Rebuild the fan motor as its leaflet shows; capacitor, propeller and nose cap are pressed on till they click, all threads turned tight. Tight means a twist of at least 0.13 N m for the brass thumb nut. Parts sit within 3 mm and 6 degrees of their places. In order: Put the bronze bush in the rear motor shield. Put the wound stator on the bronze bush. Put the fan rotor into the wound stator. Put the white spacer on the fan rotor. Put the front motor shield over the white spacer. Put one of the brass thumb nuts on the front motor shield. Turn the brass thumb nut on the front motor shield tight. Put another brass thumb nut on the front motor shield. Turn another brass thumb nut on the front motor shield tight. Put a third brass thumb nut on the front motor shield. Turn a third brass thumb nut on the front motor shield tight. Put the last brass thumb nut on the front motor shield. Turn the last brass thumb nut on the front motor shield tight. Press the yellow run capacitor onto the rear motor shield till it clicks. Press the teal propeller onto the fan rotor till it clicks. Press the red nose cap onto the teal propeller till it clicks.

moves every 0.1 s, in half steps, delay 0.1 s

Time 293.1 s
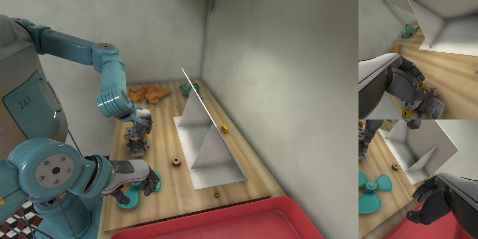C537 R476595304500600500582500557032t515523624i524570625m506570626e413537233 L468608373500600500477500403020t516471625i524436625m507436625e432550413

hold
L500502500t499497500i500501500m500502500
L500502500500502500500t499494500i500505500m500505500
L500500500500504500500m500505500
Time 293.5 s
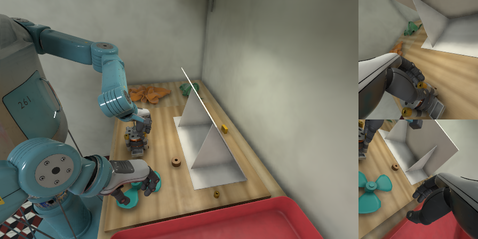C537 R476595304500600500582500557032t515523624i524570625m506570626e413537233 L468608373500600500478500402018t515470625i524436625m507437625e432550413

L500500500t500494500i500505500m500505500
L500500500500502500500t500500499i500505500m500501500
L500500500500502500500t500500499i500505500
L500500500500504500500t500496499i500501500m500503499
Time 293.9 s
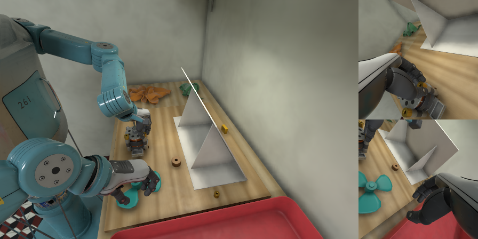C537 R476595305500600500582500557032t515523624i524570625m506570626e413537233 L468608373500600500477500403012t515467625i524442626m507439626e432550413

Lt501490498i500501499m499505498
L499500498500502500500t501486497i499503498m499506497
L500500500500510500500i499504498
L501500502500548500500t500489497
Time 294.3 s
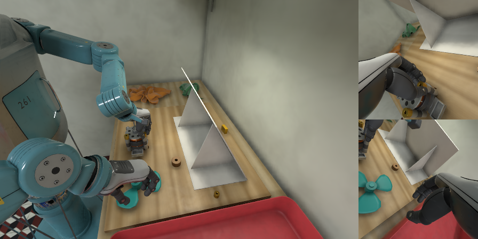C537 R476595304500600500582500557032t515523624i524570625m506570626e413537233 L468608373500600500474500403010t515465625i524442625m506440626e432550413

L501500502500588500500m500506498e504490565
L500500503500606500500t500488496i499505498e500494585
L501500502500610500500t500487496m500507498
L501500502500612500500t500485495i499506498m500507497
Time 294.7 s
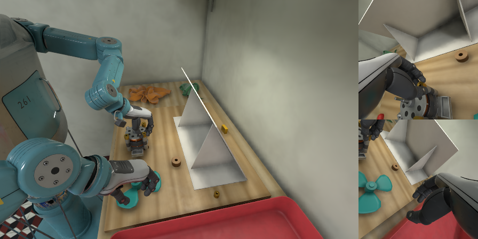C537 R476595304500600500582500557032t515523624i524570625m506570626e413537233 L468608373500600500422500438009t516465625i524442625m506440626e433548425

L501500502500612500500
L501500502500612500500
L501500502498612501500
L504500502498608501500e477468568
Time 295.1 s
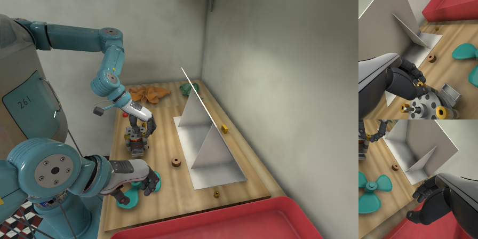C537 R476595305501600500582500557032t515523624i524570625m506570626e413537233 L468608373499600501401499515009t516465625i524443625m506441626e430544445

L503502500498602501500
L503500500497588500500e495456518
L503500500497572500500
L506500500497562500500
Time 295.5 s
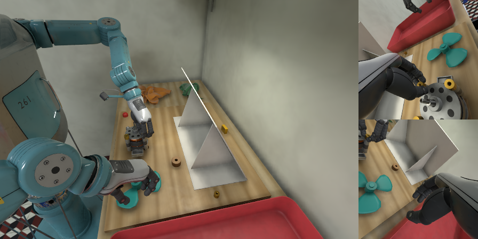C537 R476595305501600500582500557032t515523624i524570625m506570626e413537233 L468609373500600501439499579009t516465625i524443625m506441625e427534454

L506500500499560498500
L506500498499560498500e500542497
L506500498500562500500t498485495e498572494
L506500498498564501500e498578483
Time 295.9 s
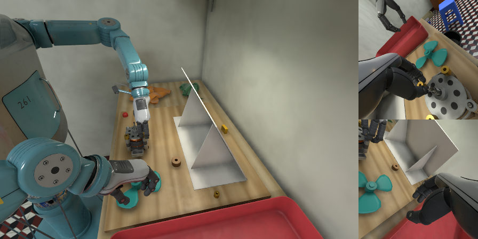C537 R476595305501600500582500557032t515523624i524570625m506570626e413537233 L468609373500600501474499596009t517466625i524443625m506441625e427536454

L506500498498576501500e507572457
L503500497498596501500
L503500497498608501500
L503500495500610500500
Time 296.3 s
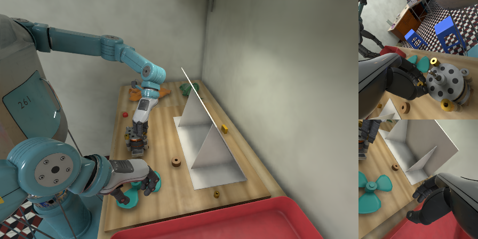C537 R476595305501600500582500557032t515523624i524570625m506570626e413537233 L468609374500600501535499594009t517465625i524443625m506441625e428550445

L500500494498584501500
L500498494498540501500t496485495
hold
hold
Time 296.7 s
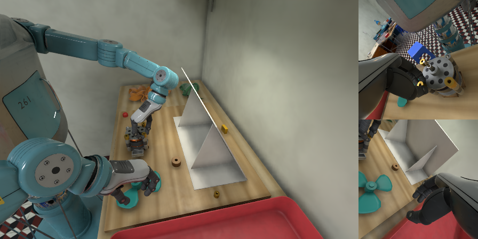C537 R476595305500600500582500557032t515523624i524570625m506570626e413537233 L468609374500600500574500567009t516465625i524442625m506441625e432550427

Lt497486495
Lt499493498i499503499m500503499
L500500494500498500500t501500500i500499500m500501500
L500500494500496500500t500501500m500499500
L502500496500490500500t500501500i500498500m500498500
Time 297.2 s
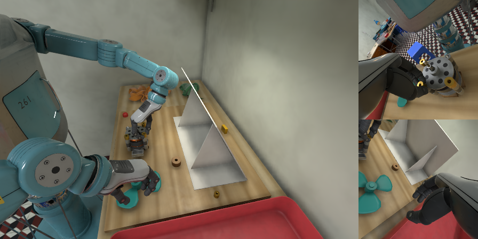C537 R476595305500600500582500557032t515523624i524570625m506570626e413537233 L468609374500600500574500567010t517466625i524442625m507440626e432550427

L500500497500456500500t499501500i500498500m500497500e492500552
L502500499500420500500t499502500i500497500m500496500
L500500500498402501500t498504499i500495500
L500500500498400501500e472492596
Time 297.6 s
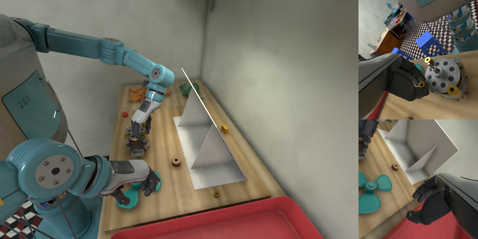C537 R476595304500600500582500557032t515523624i524570625m506570626e413537233 L468608373501600501550499586016t517469625i524439625m507437626e431550437

L500500500497408500500t499502499i500498500
L500498500497416500500t499500500
L499498498498422501500
L497500500498426501500e491478524
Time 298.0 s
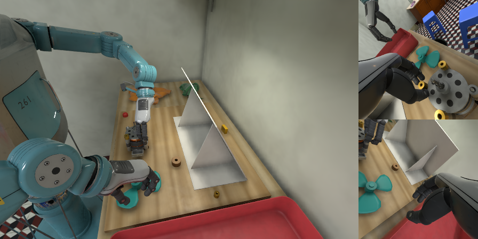C537 R476595305500600500582500557032t515523624i524570625m506570626e413537233 L468609373500600501484499599021t515472624i524436625m507436626e426547453

L498502501500428500500
L500500500500424500500
L502500499500416500500
L502500499499410498500
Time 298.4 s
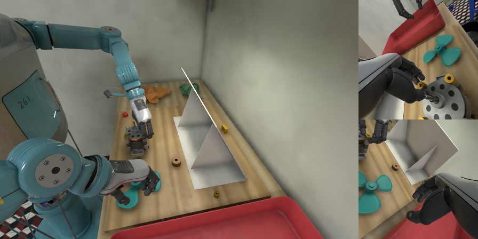C537 R476595305500600500582500557032t515523624i524570625m506570626e413537233 L468609373499600501435499576021t515471625i524436625m507436626e424544456

L503498500499404498500
L503498500500398500500
L502500499502398499500e522532425
L500500500502398499500
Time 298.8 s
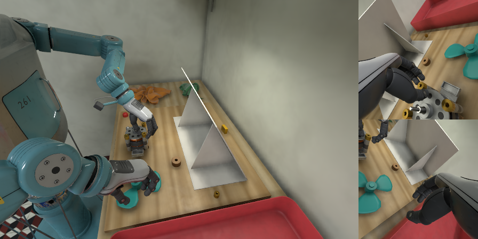C537 R476595305500600500582500557032t515523624i524570625m506570626e413537233 L468608373499600499401499517021t515471625i524436625m507436626e426553449

L500500500503398500500
L500502500501398502500e514512406
L497502500501398502500e515490407
L498500501503398500500e513478412
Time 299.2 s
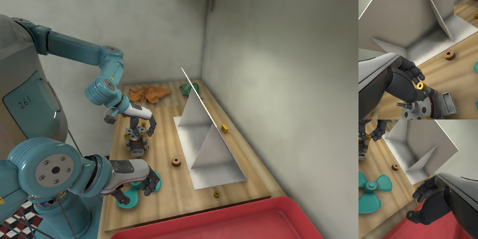C537 R476595305500600500582500557032t515523624i524570625m506570626e413537233 L468609373500600499416499445021t515471625i524436625m507436626e430558431

L500500500501398502500e513462414
L500498500501414502500e509456431
L499498498502452499500
hold
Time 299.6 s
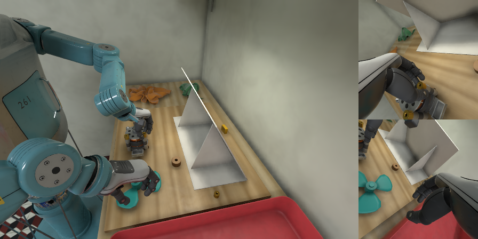C537 R476595304500600500582500557032t515523624i524570625m506570626e413537233 L468609373500600500473499404021t515471625i524436625m507436626e432551414

hold
hold
Lt500495500i499504500m500505500
L500500500500502500500t500494500m500506500
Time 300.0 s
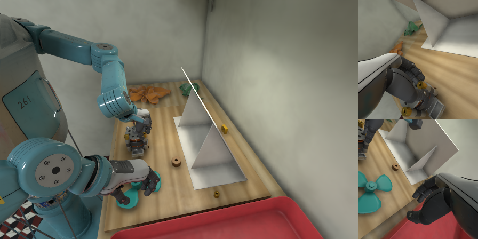C537 R476595305500600500582500557032t515523624i524570625m506570626e413537233 L468608373501600500479500402021t515471625i524436625m507436626e432551412

L501500502498504501500t500494500i500505500
Lt500495500i500505500m500501499
L500500500500502500500t500499499i500505500
Lt500497499i500501500m500502499
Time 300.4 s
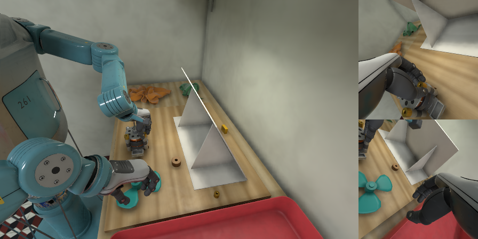C537 R476595305500600500582500557032t515523624i524570625m506570626e413537233 L468608373500600499477499403012t515467625i524441626m507439626e432550413

L500500500500504500500t501493498i499502499m500505499
Lt501488497i499503498m499507498
L500500500500504500500i499504498
L500500500501510502500
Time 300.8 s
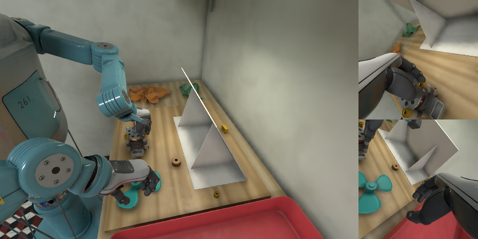C537 R476595305500600500582500557032t515523624i524570625m506570626e413537233 L468608373500600499475499403010t515466625i524441625m506440626e432550413

L500500500500546500500i499504499
L500502500500588500500t501489497
L501500502500608500500i499504499e501492587
L501500502500610500500t500487496i499505499m500506498
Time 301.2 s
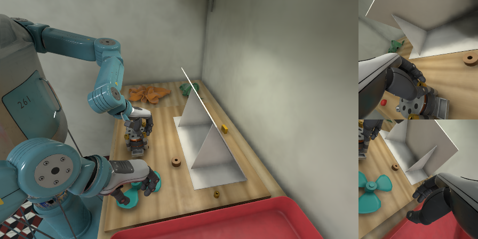C537 R476595305501600500582500557032t515523624i524570625m506570626e413537233 L468609373500600500436500423009t516465625i523442625m506441625e433548420

L503500500500610500500t499486495i499505498m500506497
L503500500500612500500
L503500500498612501500
L503500500498610501500
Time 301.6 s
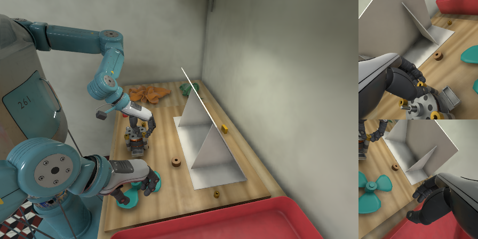C537 R476595305501600500582499557032t515523624i524570625m506570626e413537233 L468609373500600501400500495008t516466625i523443625m505442625e431545440

L503500500497608500500e477468565
L503500500497604500500
L503500500497588500500
L503500497498572501500
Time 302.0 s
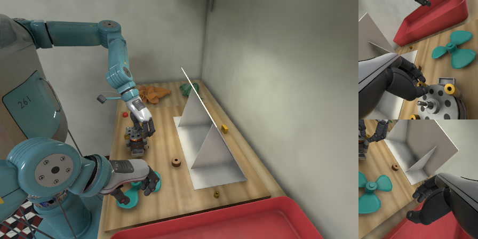C537 R476595305501600500582500557032t515523624i524570625m506570626e413537233 L468609373500600501425499566008t516465624i523443625m505442625e427538454

L504500499500562500500t498486496
L506500498499558498500
L506500498499560498500
L505500496498564501500e499570490
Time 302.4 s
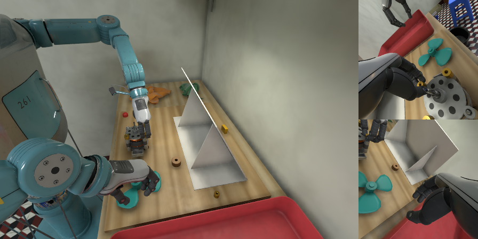C537 R476595305501600500582500557032t515523624i524570625m506570626e413537233 L468609374500600501463499593008t516466625i523443625m505442625e427534454

L505500496498564501500e500582482
L505500496498576501500t497486495m501505498e506572458
L503500497500594500500
L502500496498608501500
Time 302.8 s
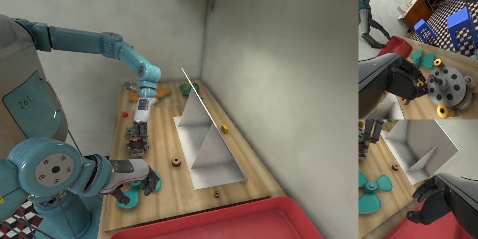C537 R476595305501600500582500557032t515523624i524570625m506570626e413537233 L468609374500600501515499599009t516465625i524442625m506442625e427548450

L500500494498612501500
L500500494498584501500
L499498493498540501500
hold
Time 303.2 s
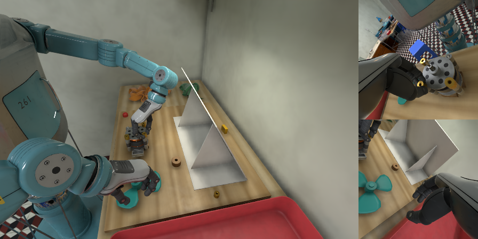C537 R476595305500600500582500557032t515523624i524570625m506570626e413537233 L468609374500600500573500568009t516465625i524442625m507441625e432550428

hold
Lt496487496
L500500494501498502500t498494498i500502499m500503499
Lt501500500i500499500m500499500
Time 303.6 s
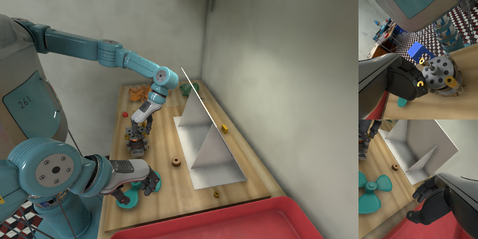C537 R476595305500600500582500557032t515523624i524570625m506570626e413537233 L468609374500600500575500567009t515466625i524442625m507441625e432550427

L499500496500496500500t500501500
L499500496500490500500t500501500i500498500m500498500
L499500496500456500500t500502500i500498500m500497500e494500553
L500500497500420500500t500502500i500497500m500496500
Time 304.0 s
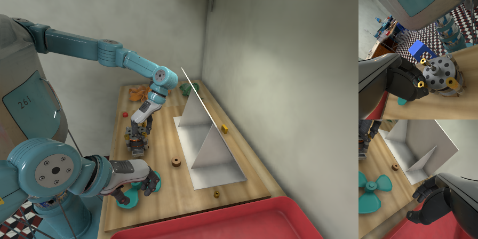C537 R476595304500600500582500557032t515523624i524570625m506570626e413537233 L468609373501600500569499572014t516469625i524440625m507440625e432550427

L498500501498402501500t500503499i500497500m500496500
L498500501498400501500i500499500e469496596
L500498500497408500500
L500498500497416500500i500499500e482470555
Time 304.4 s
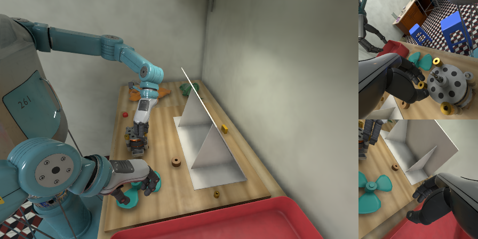C537 R476595305500600500582500557032t515523624i524570625m506570626e413537233 L468609373500600501507499600020t515471624i524437625m507436625e428550447

L500500500498422501500
L500500500498426501500t500499500e491480524
L499500498498426501500
L499500498500422500500t499499500
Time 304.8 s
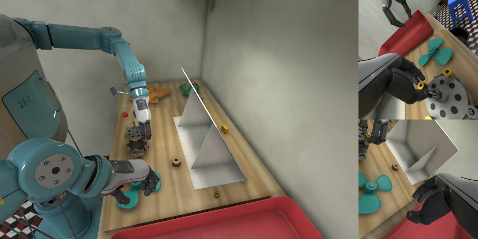C537 R476595304500600500582500557032t515523624i524570625m506570626e413537233 L468609373500600501452499588021t516471624i524436625m507435625e425544456

L500500500500416500500i500499500
L503498500499410498500
L503500500499404498500
L503500500502400499500
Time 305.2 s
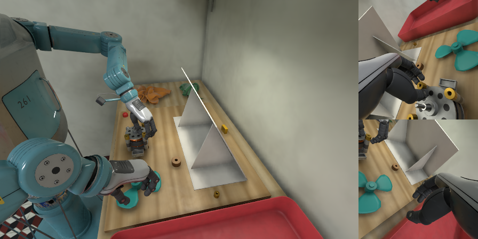C537 R476595305500600500582500557032t515523624i524570625m506570626e413537233 L468609373499600500410499543020t515471624i524436625m507435625e424549455

L503500500502398499500e522528425
L500500500502398499500
L500500500500398500500
L498502501501398502500e515514407
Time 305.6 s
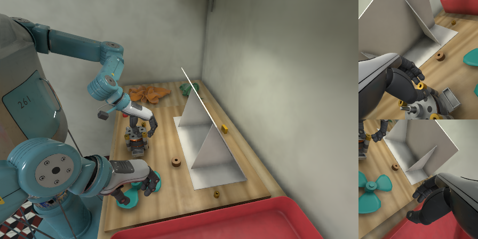C537 R476595305500600500582500557032t515523624i524570625m506570626e413537233 L469609373500600499404500471021t515471624i524435625m507435625e428556440

L498502501503398503500e516490406
L500498500504398502500e513478409
L499500498501398502500e513462414
L497500500501414502500e509458431
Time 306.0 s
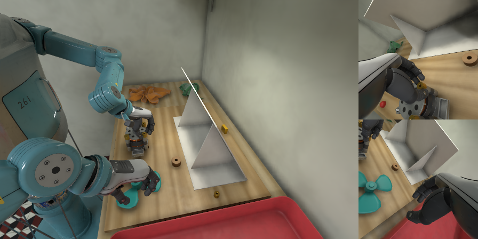C537 R476595305500600500582500557032t515523624i524570625m506570626e413537233 L468609373500600499450499413021t515471624i524435625m507435625e431556422

L500498500502452499500
L500498500
hold
hold
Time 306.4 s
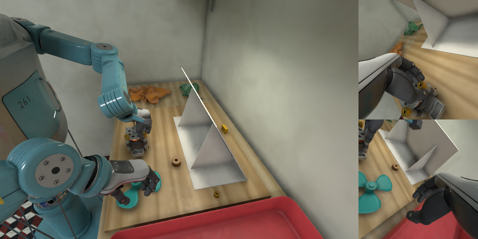C537 R476595305500600500582500557032t515523624i524570625m506570626e413537233 L468609373501600500479500402020t515471624i524435625m507436625e432551412

Lt500496500i500503500m500504500
L500500500500502500500m500505500
L500500500500504500500t500496500i500503500m500505500
Lt500496500i500504500
L500500500500502500500t500501500m500500499
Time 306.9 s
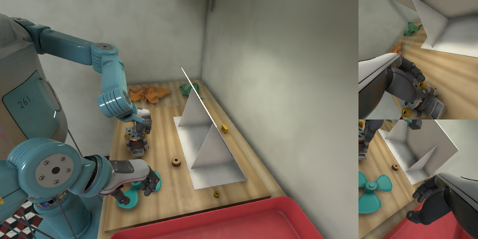C537 R476595305500600500582500557032t515523624i524570625m506570626e413537233 L468609373500600500478500403014t515468624i524438625m507439626e432551413

L500500500498504501500i500504500
Li500504501
L500500500500502500500i500504500
L500500500500502500500t500499500i499500500
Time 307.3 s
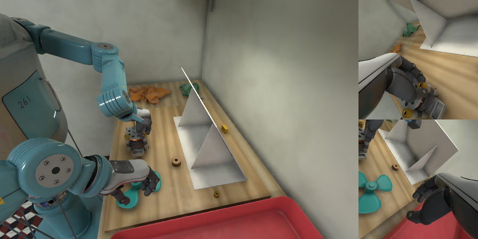C537 R476595305500600500582500557032t515523624i524570625m506570626e413537233 L468609373500600499475499403013t515468624i524442625m507439625e432551414

L500500500500510500500t501495499i499501499m499502500
L502500499500548500500t501494499i499502499
L500502500500588500500
L498500501500608500500t500494499i499504499m500503499e501492584
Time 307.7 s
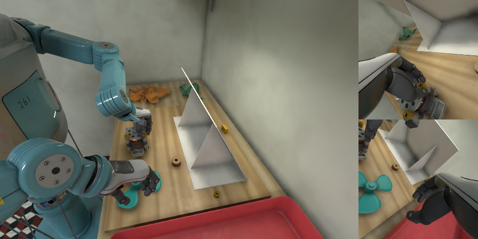C537 R476595304500600500582500557032t515523624i524570625m506570626e413537233 L469609373500600499461500408011t515467624i524442626m506439625e433550417

L498500501500610500500t499493498m500503498
L501500502500610500500t498492497i499504498m500504498e488488596
L501500502500612500500t498491497m500504498
L501500504500612500500t498489496i499504498m500504498
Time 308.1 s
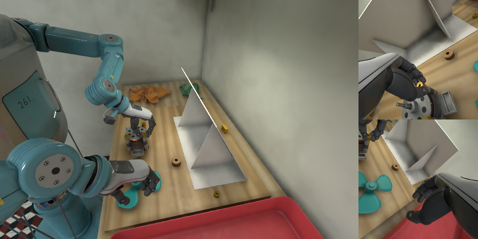C537 R476595304501600500582500557032t515523624i524570625m506570626e413537233 L468609373500600500406500465009t517466624i523444625m506440624e432547435

L503500503500610500500e477466583
L503500503500606500500m500505498
L503500503498602501500
L504498502498588501500t498490497e493456522
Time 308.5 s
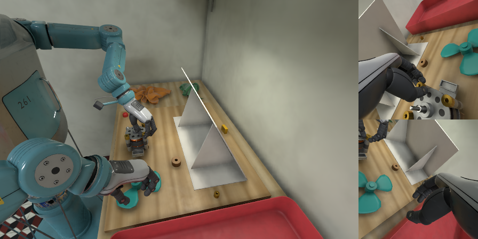C537 R476595305500600500582500557032t515523624i524570625m506570626e413537233 L468609373500600501410499544008t516465624i523444624m506440624e427541452

L504498502497572500500
L506498500497562500500
L508498501497558500500
L507498499500560500500
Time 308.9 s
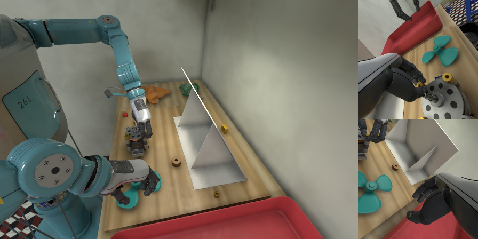C537 R476595305501600500582500557032t515523624i524570625m506570626e413537233 L468609373500600501449499586008t516466624i523444624m506440624e427534454

L507498499500564500500e498568491
L507498499500566500500e499584480
L507498499498578501500e506574455
L506498498498598501500t496489496i500503499
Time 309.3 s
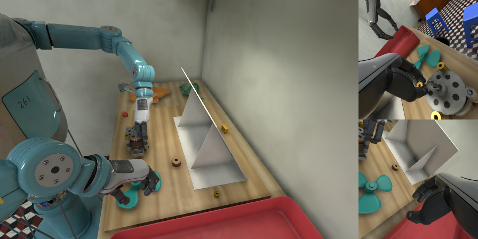C537 R476595305501600500582500557032t515523624i524570625m506570626e413537233 L468609374500600501493499600009t516466624i523444624m506441624e426545452

L505498496498608501500
L505498496498610501500
L502498493498580501500
L500498494500536500500
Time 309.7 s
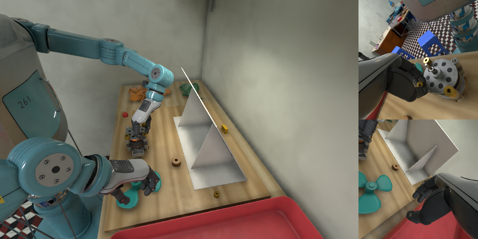C537 R476595305500600500582500557032t515523624i524570625m506570626e413537233 L468609374500600500563500578009t517465624i524443625m506440624e432551432

L499498496500508500500
hold
L500498494t497491497m500503498
Lt499496499i499502500m500501500
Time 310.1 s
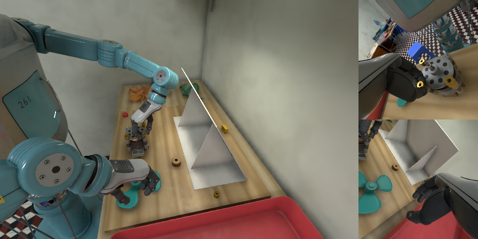C537 R476595305500600500582500557032t515523624i524570625m506570626e413537233 L468609374500600500574500567009t515466624i524443625m506441624e432550426

L500498494500498500500t500501500i500499500m500499500
L500498494500496500500m500499500
L500500497500494500500t500501500i500498500m500498500
L500500497500466500500t500501500i500498500m500497500e496500541
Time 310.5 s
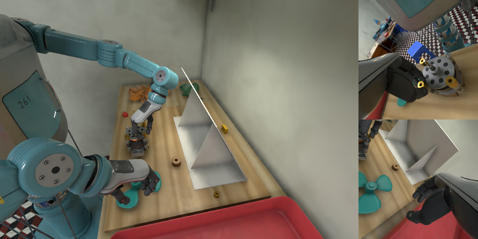C537 R476595305500600500582500557032t515523624i524570625m506570626e413537233 L468609373501600500574499568012t515468624i524441625m506441624e432550427

L502500499500426500500t500502500i500498500
L501500502498402501500e476502609
L498500501498396501500t500501499
L498498501498402501500
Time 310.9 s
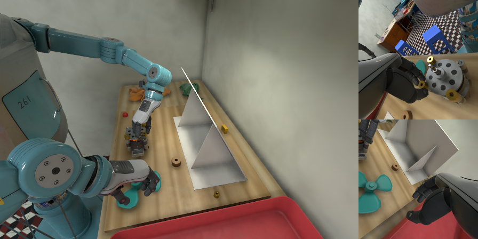C537 R476595305500600500582500557032t515523624i524570625m506570626e413537233 L469609373501600501537499593017t515470624i524439625m506438624e429550441

L500498500497412500500t500499500i500497500m500499500
L500500500497420500500t500500501m500499501
L499500498498424501500m500498501
L499500498498426501500
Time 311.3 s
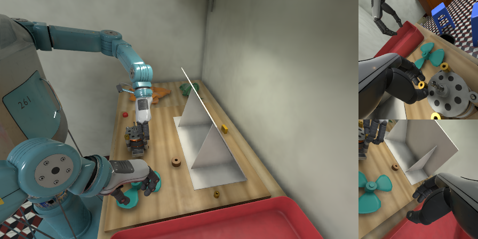C537 R476595305500600500582500557032t515523624i524570625m506570626e413537233 L469609373500600501471499596018t515470624i524437625m506437624e425546455

L499500498500424500500
L500500500500416500500
L503500500499408498500
L504500499499400498500t500501500
